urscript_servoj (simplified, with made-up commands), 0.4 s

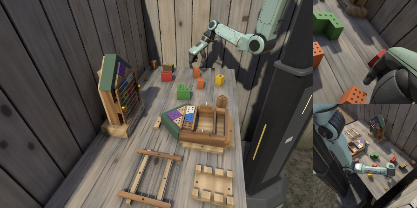R joints -3 -1 101 36 -91 -74, 452 148 90, -1 1 -100, 16 99 0, 32, tips 20 21 149, 20 92 150, 8 53 89, -13 48 79. Torso joints 831. Base. Camera -517 806 637, 76 -26 -59, -39 -92 -10
servoj([-0.0606, -0.0172, 1.7570, 0.6337, -1.5800, -1.2904])
rq_move(185)
set_thumb([0.020, 0.021, 0.149])
set_index([0.020, 0.092, 0.150])
set_middle([0.008, 0.053, 0.089])
set_ring([-0.013, 0.048, 0.079])
set_torso([0.831])
set_base([0.000, 0.000, 0.0000])

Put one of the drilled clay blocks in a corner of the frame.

servoj([-0.0656, -0.0189, 1.7468, 0.6268, -1.5670, -1.2940])
rq_move(184)
set_index([0.020, 0.091, 0.150])
set_middle([0.008, 0.052, 0.089])
set_ring([-0.013, 0.048, 0.080])
set_base([0.000, 0.000, 0.0003])
